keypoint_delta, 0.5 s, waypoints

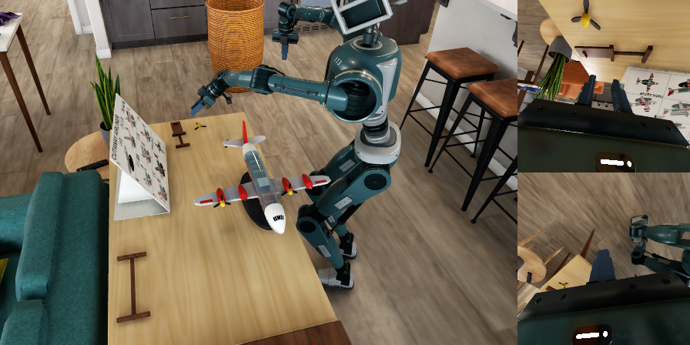R 121 820 1817, -1 100 0, 97 1 -24, 0. L -272 950 1568, -71 71 0, 0 0 -100, 29. Base. Camera 1069, 0 64 77, 100 -1 0

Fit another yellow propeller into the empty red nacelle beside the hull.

R500500500500500499500500499 L500500499500499501500499501 B500475483
